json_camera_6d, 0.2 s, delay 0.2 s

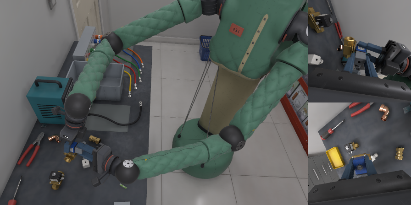R -331 171 858, -35 77 53, 16 -51 84, 30. L -284 182 853, -90 -33 29, 13 -84 -53, 27. Camera 940, 7 -67 -74
{"right": {"position": [-0.331, 0.171, 0.858], "rotation": [-0.924, -0.379, -0.050, 0.164, -0.511, 0.844], "gripper": 0.030}, "left": {"position": [-0.284, 0.182, 0.853], "rotation": [-0.419, 0.442, -0.793, 0.129, -0.835, -0.534], "gripper": 0.027}}

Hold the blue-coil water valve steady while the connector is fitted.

{"right": {"position": [-0.334, 0.171, 0.858], "rotation": [-0.923, -0.382, -0.052, 0.164, -0.509, 0.845], "gripper": 0.020}, "left": {"position": [-0.286, 0.182, 0.854], "rotation": [-0.425, 0.441, -0.791, 0.131, -0.834, -0.535], "gripper": 0.000}}
